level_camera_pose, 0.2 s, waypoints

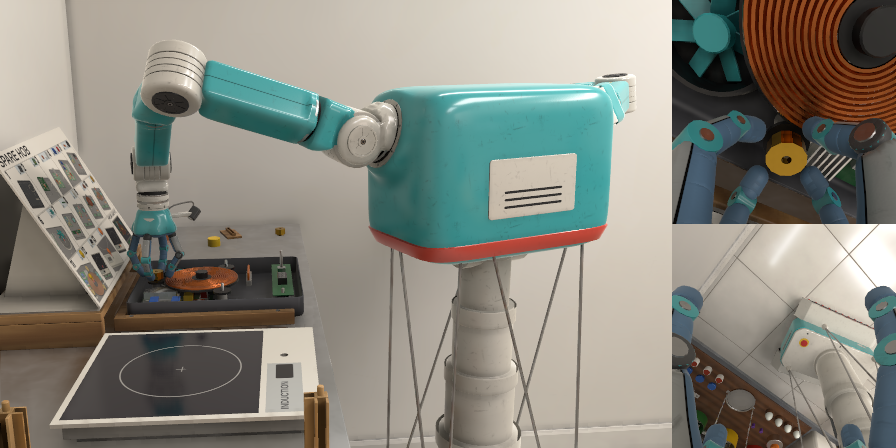R 393 369 1865, 0 100 -1, 7 -1 -100, 126, tips 0 -73 123, 72 0 123, 0 72 123, -72 0 123. L -355 434 1391, -1 100 -3, 99 1 -13, 37, tips 0 26 123, 25 0 123, 0 -25 123, -26 0 123. Base. Camera 1296, 0 24 97, 100 0 0
R598592716500600499507499400126t500500500i500500500m500500500r500500500 L411609598499600497599501487037t500500500i500500500m500500500r500500500 B500500500

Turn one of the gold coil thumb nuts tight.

L411609598501600497595500532038t500501500
